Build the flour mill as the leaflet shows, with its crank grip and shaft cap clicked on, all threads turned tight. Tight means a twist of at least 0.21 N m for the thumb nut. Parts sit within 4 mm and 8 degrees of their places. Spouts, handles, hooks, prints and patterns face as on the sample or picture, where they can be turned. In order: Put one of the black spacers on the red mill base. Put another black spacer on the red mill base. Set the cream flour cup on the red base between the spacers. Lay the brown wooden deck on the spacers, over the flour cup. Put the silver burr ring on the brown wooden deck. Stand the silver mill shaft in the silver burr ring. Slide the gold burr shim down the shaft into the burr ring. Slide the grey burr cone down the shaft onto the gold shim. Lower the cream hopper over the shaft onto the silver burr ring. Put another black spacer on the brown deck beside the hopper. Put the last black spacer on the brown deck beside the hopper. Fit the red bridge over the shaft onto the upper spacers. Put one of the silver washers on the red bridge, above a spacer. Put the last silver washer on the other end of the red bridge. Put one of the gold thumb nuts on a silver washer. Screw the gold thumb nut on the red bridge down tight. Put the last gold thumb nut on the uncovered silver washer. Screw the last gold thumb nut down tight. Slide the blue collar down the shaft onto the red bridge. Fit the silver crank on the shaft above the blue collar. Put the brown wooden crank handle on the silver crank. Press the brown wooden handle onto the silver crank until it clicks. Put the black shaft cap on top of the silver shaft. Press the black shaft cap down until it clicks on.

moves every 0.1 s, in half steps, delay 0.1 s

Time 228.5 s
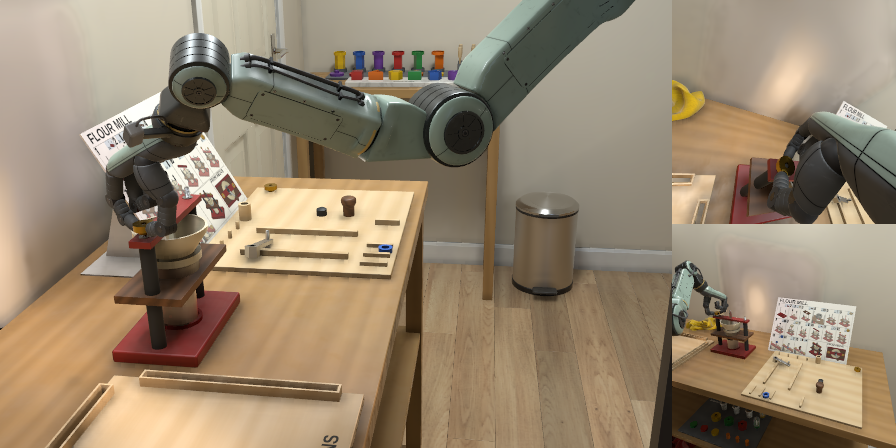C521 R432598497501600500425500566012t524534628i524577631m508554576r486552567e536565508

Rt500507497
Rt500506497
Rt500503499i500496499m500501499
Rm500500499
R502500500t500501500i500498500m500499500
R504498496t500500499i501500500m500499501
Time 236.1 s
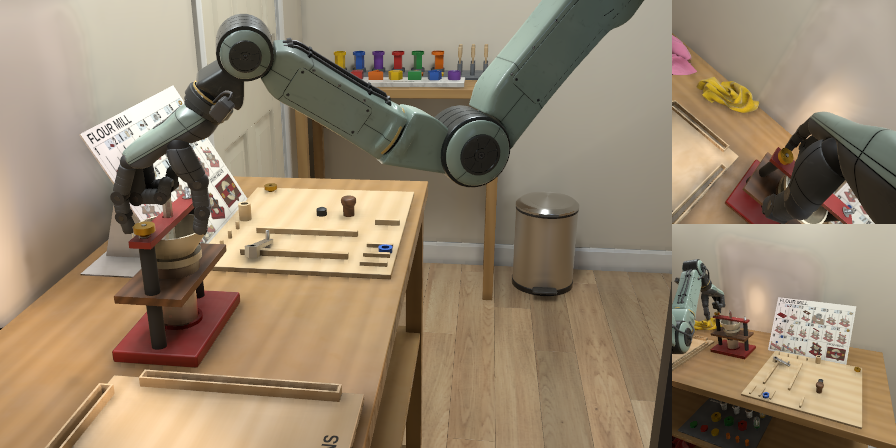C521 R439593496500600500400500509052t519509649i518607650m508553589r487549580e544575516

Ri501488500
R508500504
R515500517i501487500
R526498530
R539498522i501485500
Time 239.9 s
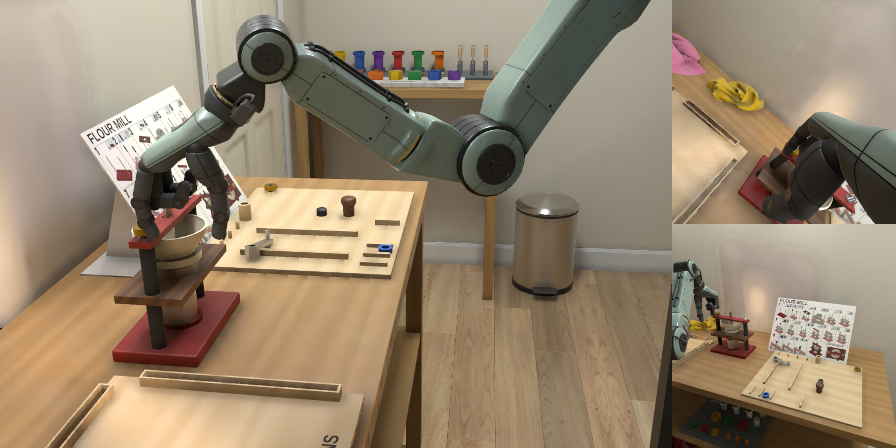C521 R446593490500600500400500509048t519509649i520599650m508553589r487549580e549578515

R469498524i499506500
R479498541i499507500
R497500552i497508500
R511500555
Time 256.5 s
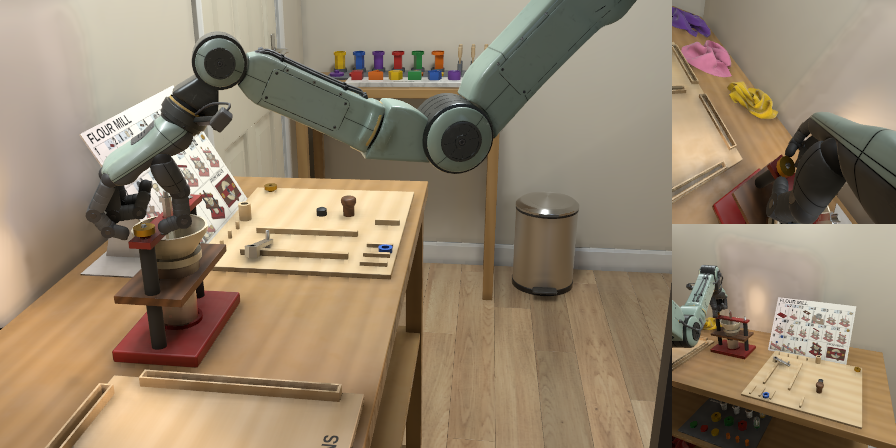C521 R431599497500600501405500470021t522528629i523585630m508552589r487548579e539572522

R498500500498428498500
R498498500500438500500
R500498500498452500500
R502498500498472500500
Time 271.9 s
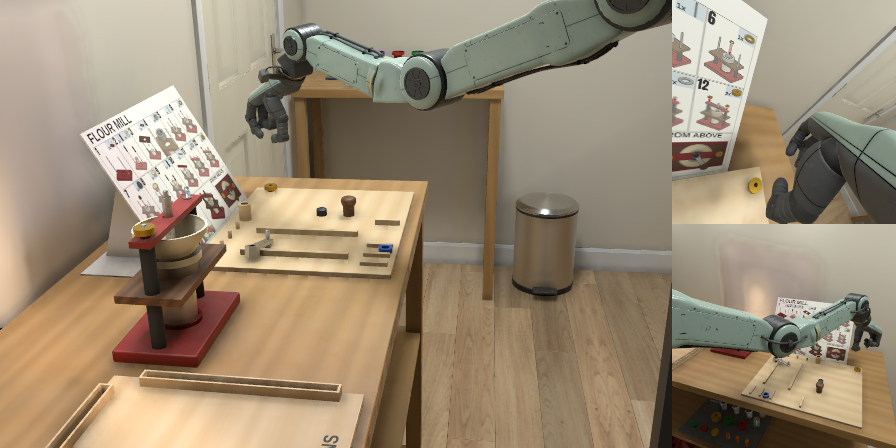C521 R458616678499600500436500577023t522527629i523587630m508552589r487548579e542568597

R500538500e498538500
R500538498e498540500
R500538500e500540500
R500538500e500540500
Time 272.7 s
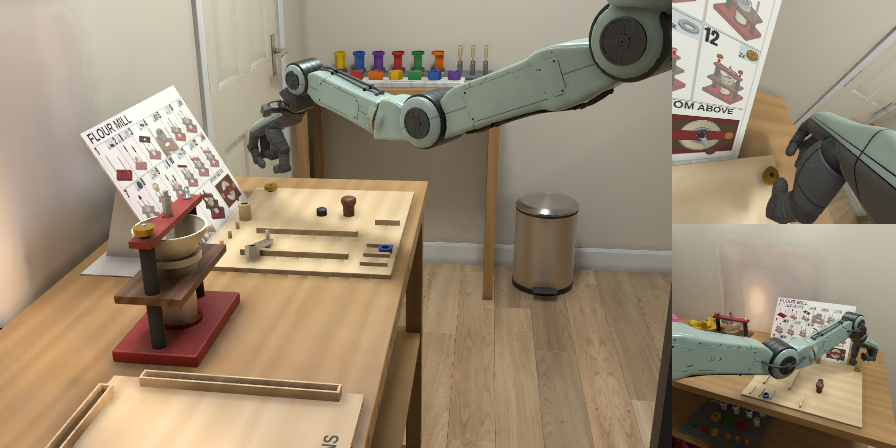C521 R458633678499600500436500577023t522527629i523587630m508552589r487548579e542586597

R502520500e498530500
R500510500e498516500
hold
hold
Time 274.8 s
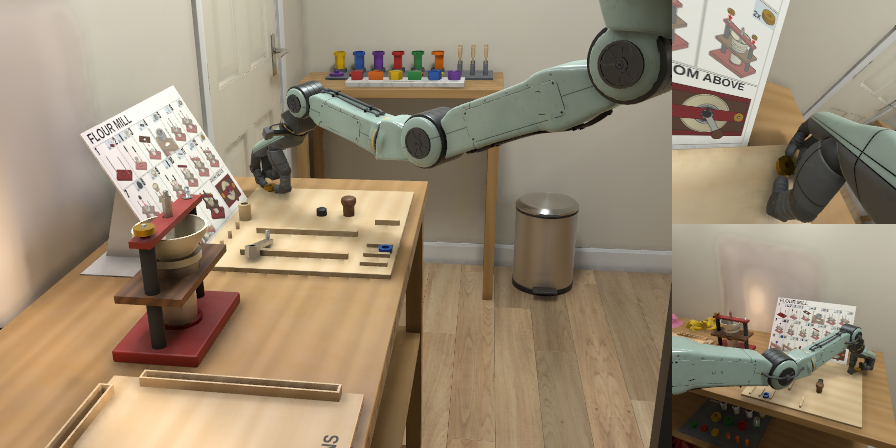C521 R458644677499600500436500577018t522530629i523583631m508552589r487548579e542594597

Ri500495500
Rt500502500i500495500
Rt500503500i500495500
Rt500500499i500499499
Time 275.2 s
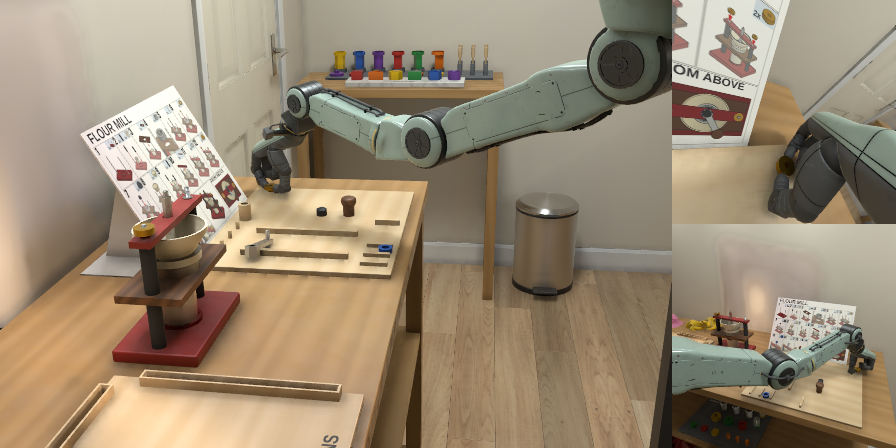C521 R458644677499600500436500577013t522533629i523578631m508552589r487548579e542594597

Rt501504498i501496498m500500498r500501498
Rt501508496i501492496m500499496r500500496
Rt501509497i501491496
Rt501510497i502490496m500500496r500500497
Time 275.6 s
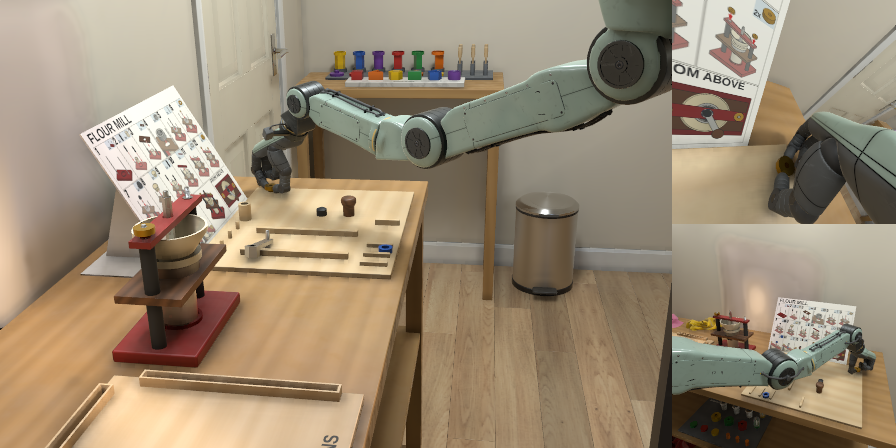C521 R458644677499600500436500577011t522534628i524576630m508552587r487549577e542594597

Ri502489496m500500496r500500497
Rm500500496r500500497
Rm500500496r500501497
Rm500500496r500501497
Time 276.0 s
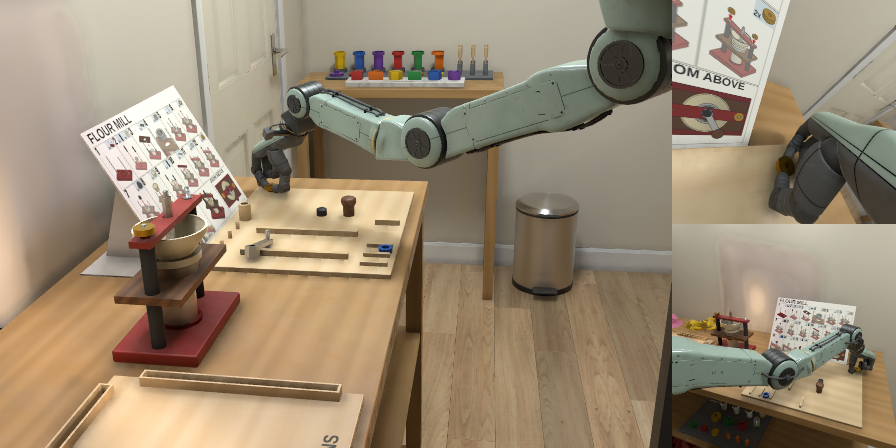C521 R458644677499600500436500577010t522535629i524576630m508551582r487548573e542594597

hold
R500494500m500501497r500501497
R500484500e500484500
R500474500e500470500
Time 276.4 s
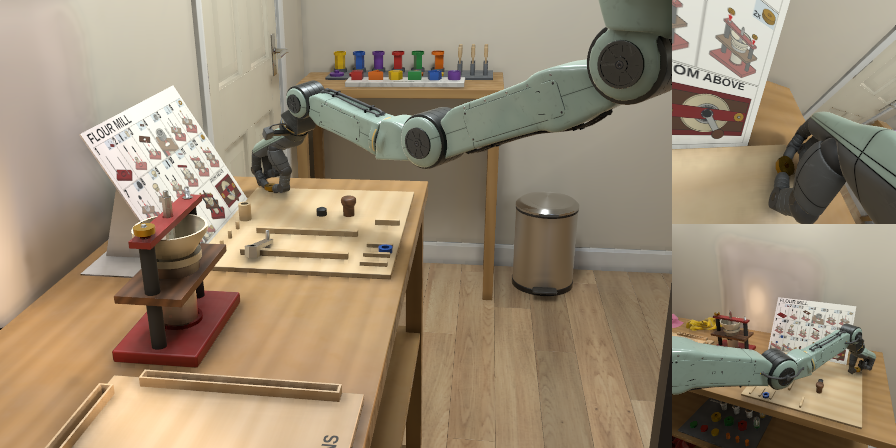C521 R458644677499600500436500577010t522535629i524576631m508552578r487550570e542594597

R502464500m500502499r500502499e500460500
R502456498e500458500
R500448500e498454500
R500446500e498454500
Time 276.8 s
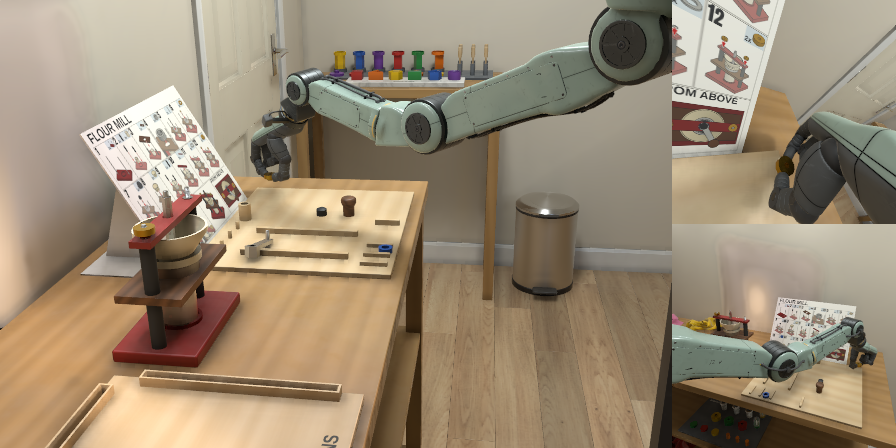C521 R458636677499600500436500577011t522535629i524576631m508554576r487552568e542586597

R500450500e498456500
R500458500e498458500
R500460500e498458500
R500458500e500458500
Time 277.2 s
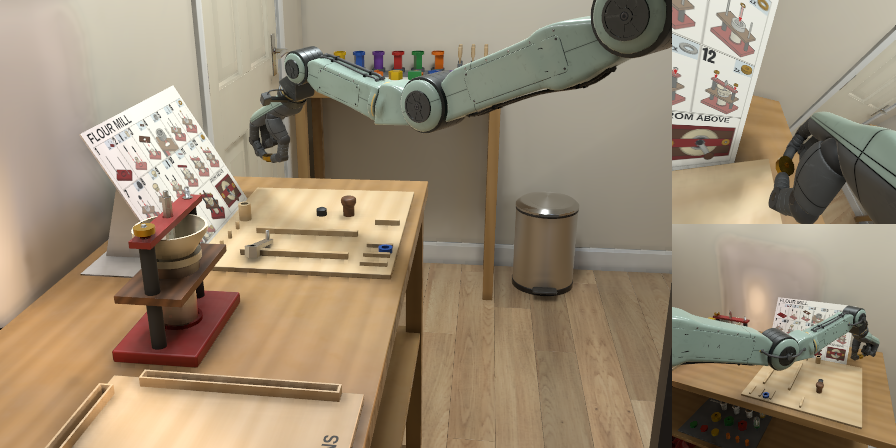C521 R458625677499600500436500577011t522535629i524576631m508554576r487552568e542576597

R500456500e500458500
R500460500e500458500
R500460500e500458500
R500458500e500458500
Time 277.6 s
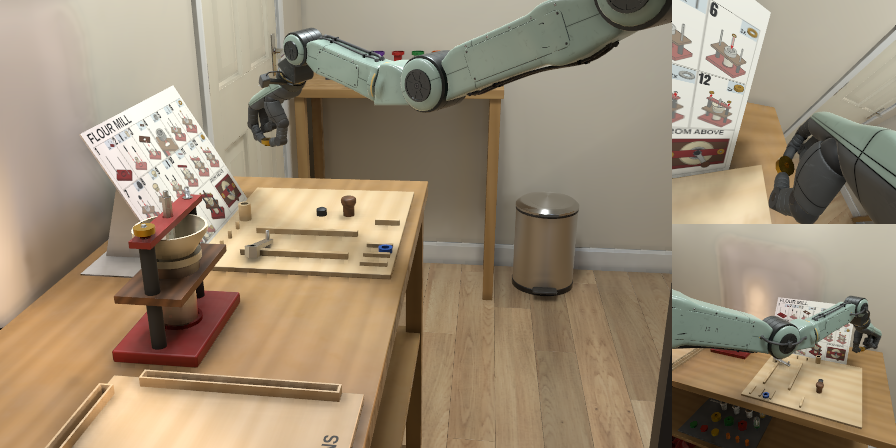C521 R458616677499600500436500577011t522535629i524576631m508554576r487552568e542567597

R502458500e500460500
R502460500e500460500
R500458500e498458500
R500458500e498458500
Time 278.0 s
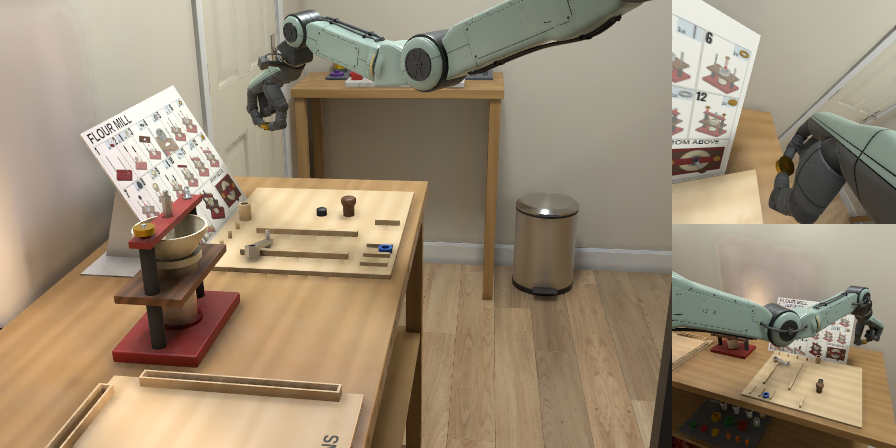C521 R458607677499600500436500577011t522535629i524576631m508554576r487552568e542558597

R500458498e498458500
R500458498e500458500
R500460500e498456500
R500466500e500458500
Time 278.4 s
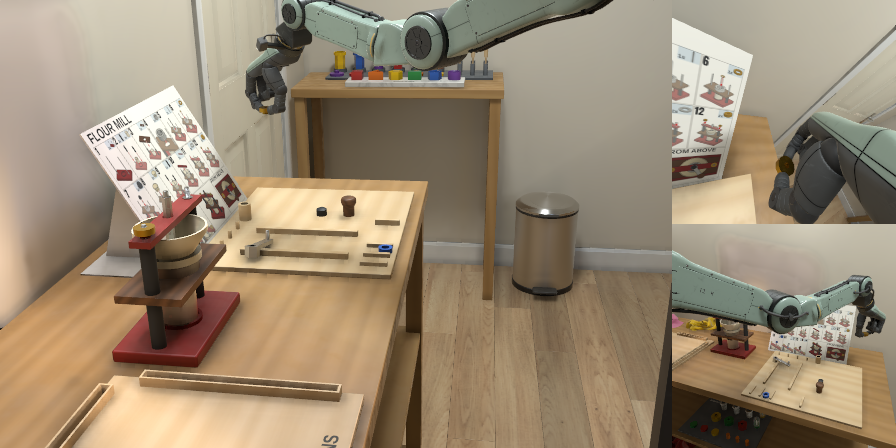C521 R458597677500600500436500577011t522535629i524576631m508554576r487552568e542548597

R500476500e500466500
R502488500e500484502
hold
hold
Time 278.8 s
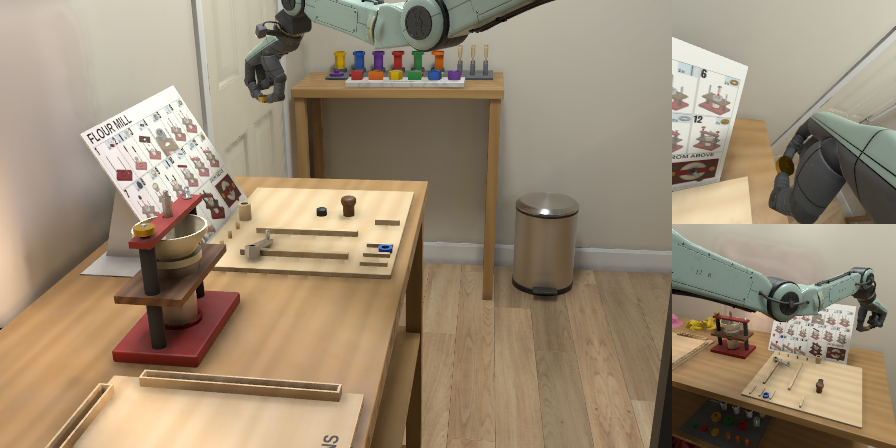C521 R458592677500600500436500577011t522535629i524576631m508554576r487552568e542541597

R498496500
hold
hold
R499494486500498500500
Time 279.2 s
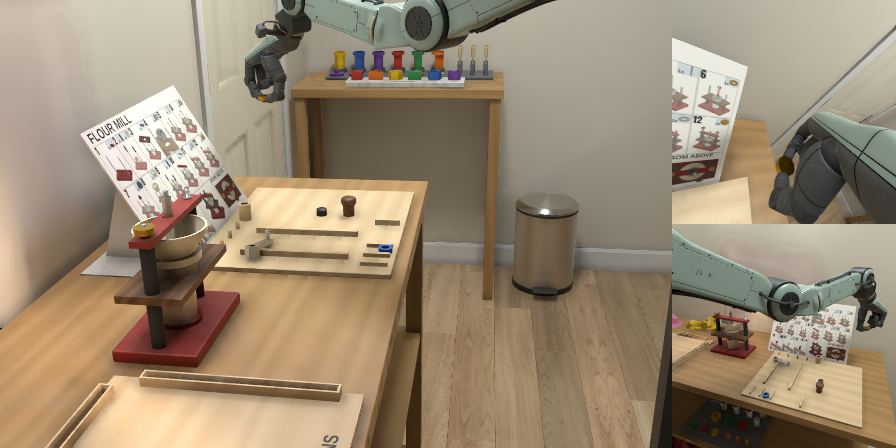C521 R458592677499600500436500577011t522535629i524576631m508554576r487552568e542541597

R498490470500494500500
R492492442500488500500
R489496419500482498500
R486498403500478498500
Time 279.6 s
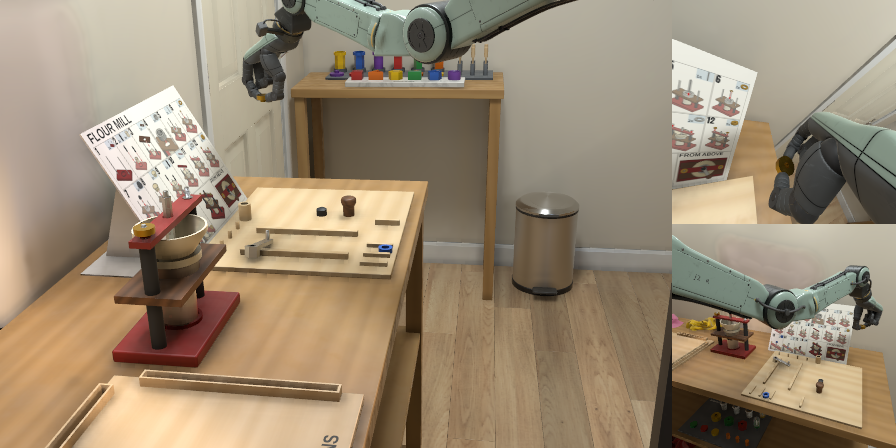C521 R457590671499600500433499574011t522535629i524576631m508554576r487552568e543548593

R486496397500478500500
R486496395498478500500
R488498397498478498500
R486498397498476498500
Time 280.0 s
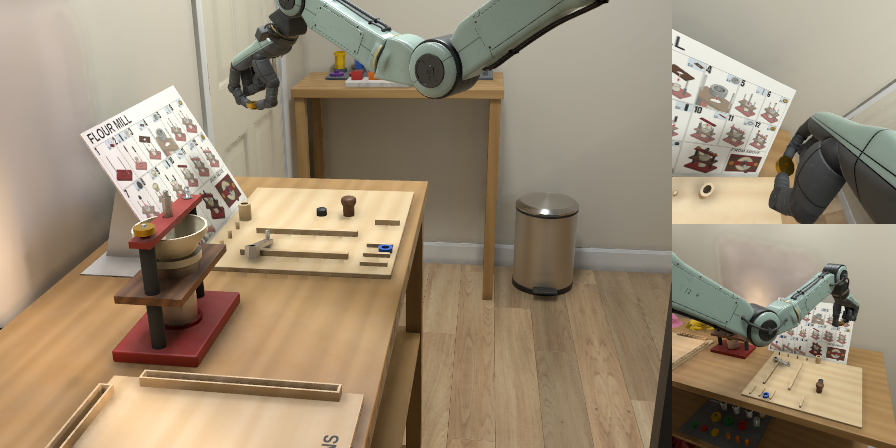C521 R454590648499600501422499562011t522535629i524576631m508554576r487552568e545560582

R486498395498476500500
R486496395498476500500
R486496395498476498500
R486496397498478498500
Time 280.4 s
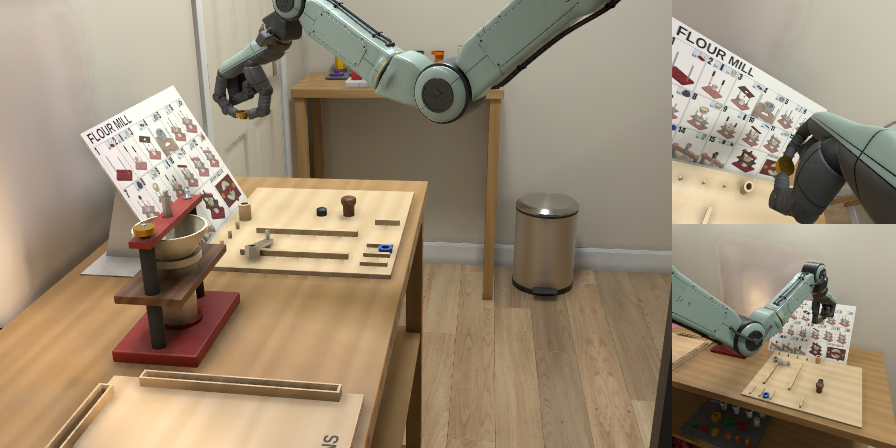C521 R451589625499600501412499547011t522535629i524576631m508554576r487552568e546568572

R486498397498478500500
R486498397498476500500
R486496397498476500500
R486496397498478498500
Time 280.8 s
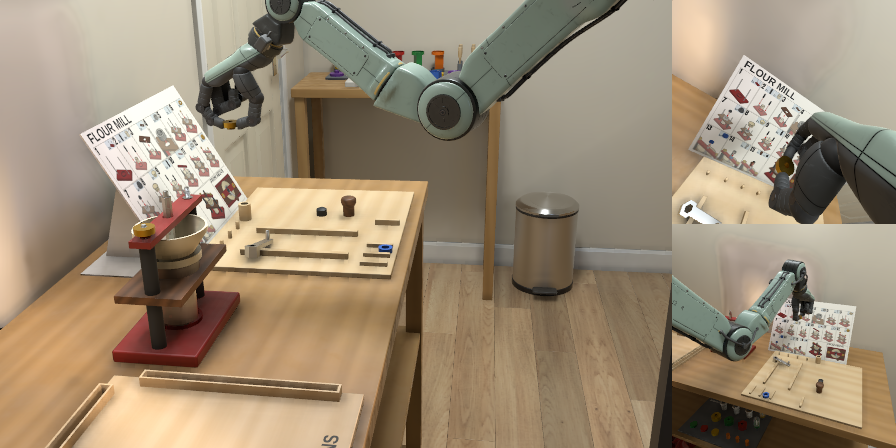C521 R448589603499600500405499531011t522535629i524576631m508554576r487552568e546572563

R486496397498478500500
R486498397500478500500
R486498397500478500500
R486494397498476500500
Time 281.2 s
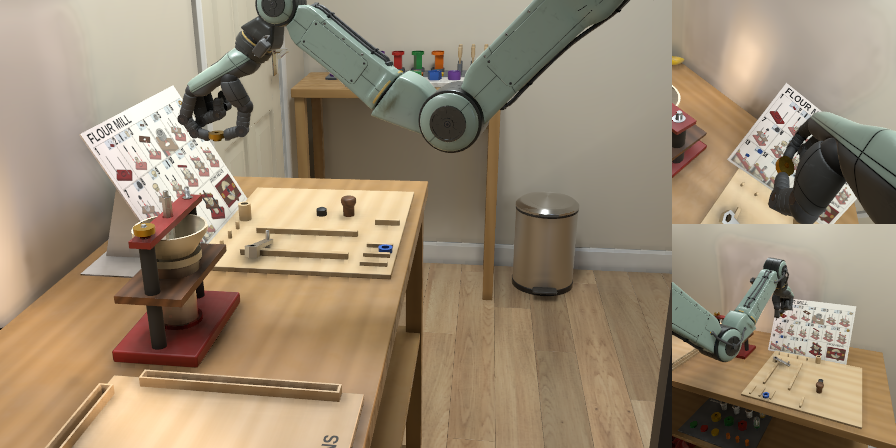C521 R445588579499600500401499515011t522535629i524576631m508554576r487552568e545575555

R486494397498476500500
R488496399498478500500
R488498399498478500500
R486502403500478500500
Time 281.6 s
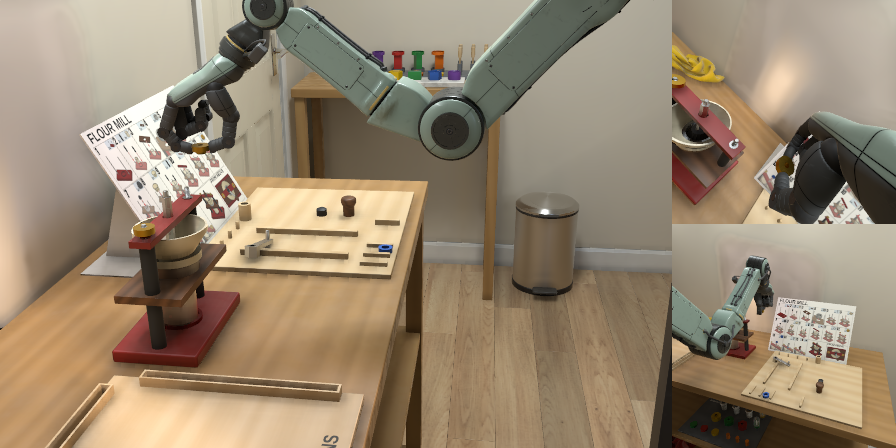C521 R441587556499600500400499497011t522535629i524576631m508554576r487552568e544575547

R487506413500482500500
R492518442498488500500
R499526476498494500500
R502518496
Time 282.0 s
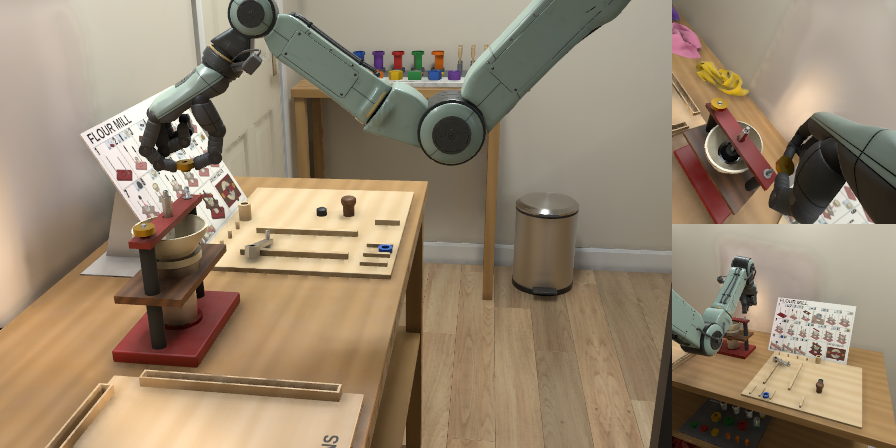C521 R439589538500600500401500484011t522535629i524576631m508554576r487552568e542575540

R500506502
hold
hold
hold
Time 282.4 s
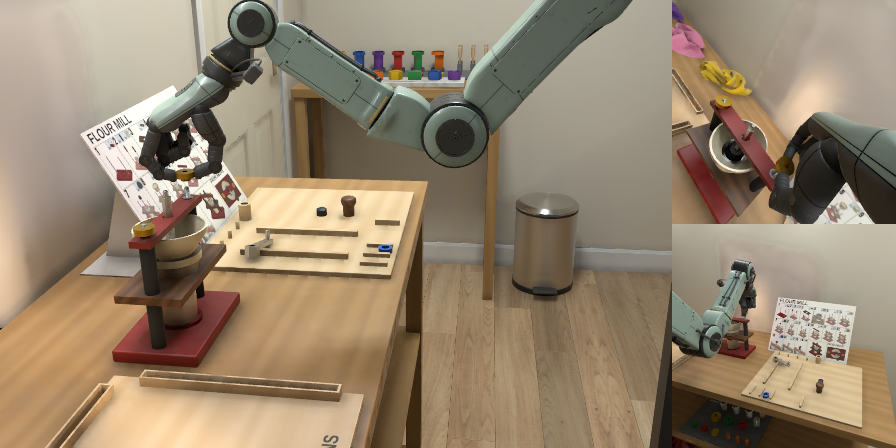C521 R439592538500600500401500483011t522535629i524576631m508554576r487552568e543576540

hold
hold
R500508502
R500516502500500502500
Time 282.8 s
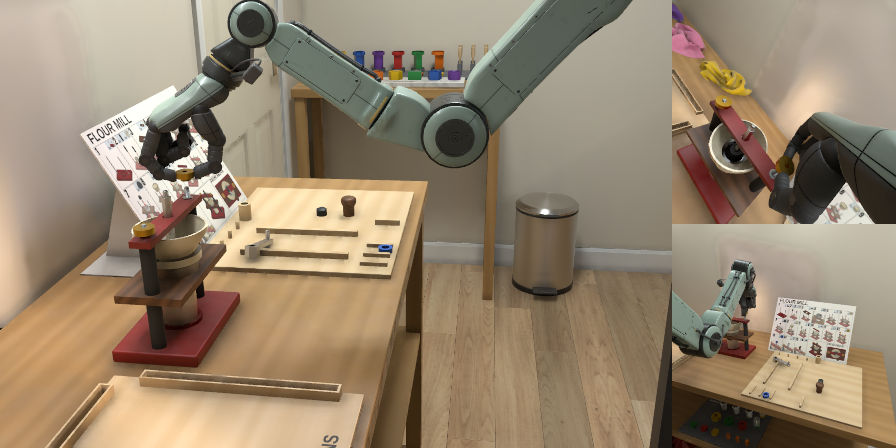C521 R439592538500600499401499483011t522535629i524576631m508554576r487552568e543576540

R500516500
R500512500
R500510500
R500508500
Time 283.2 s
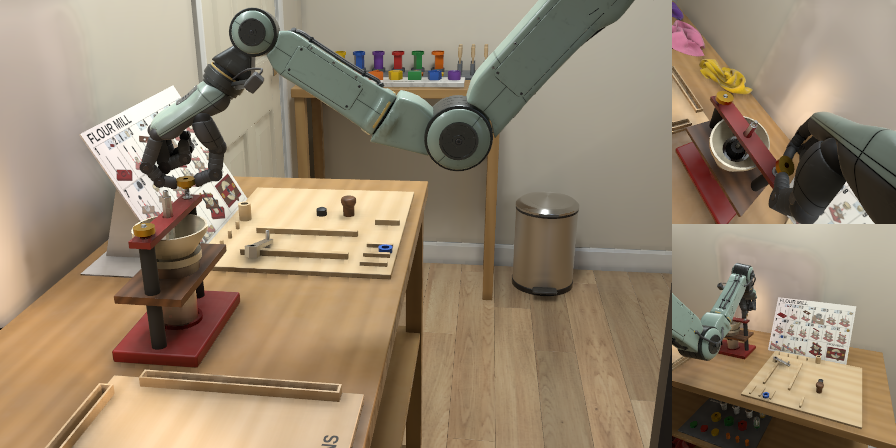C521 R439595538499600500401499483011t522535629i524576631m508554576r487552568e545577539

hold
hold
hold
R502502502
R502506502
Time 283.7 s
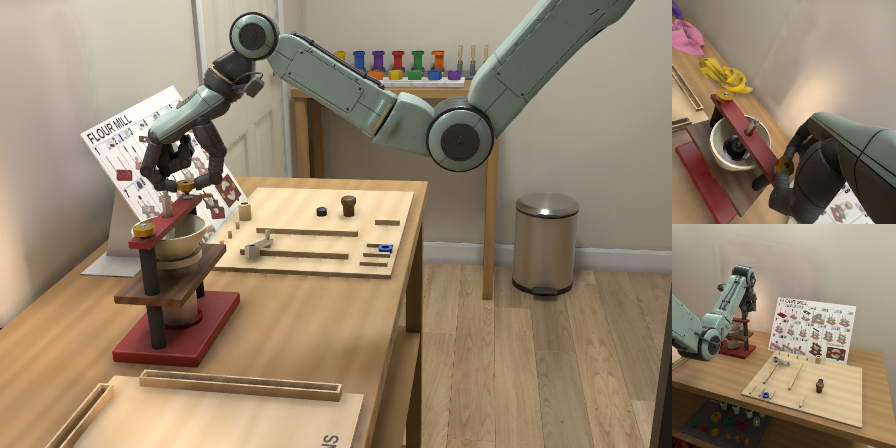C521 R438596538499600500401499483011t522535629i524576631m508554576r487552568e545577539

R500508500
R500506500
R500504500
hold
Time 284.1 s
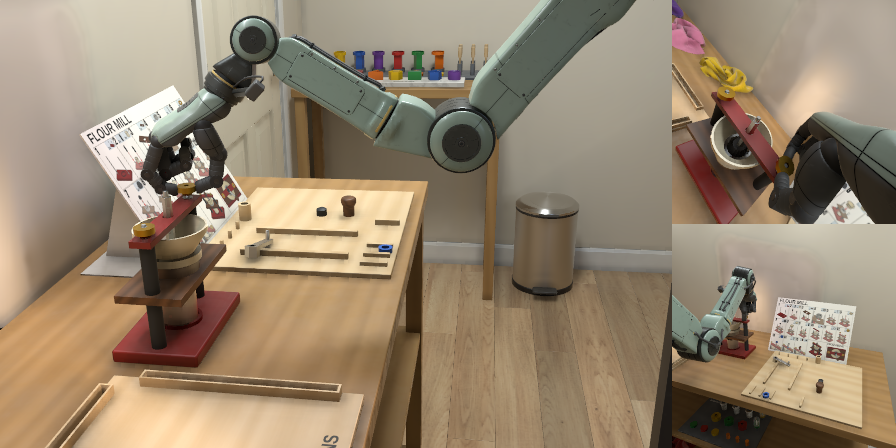C521 R439598538499600500401499483011t522535629i524576631m508554576r487552568e546578539

hold
R500502500500516500500
R500502502500532500500
R502502500500538500500
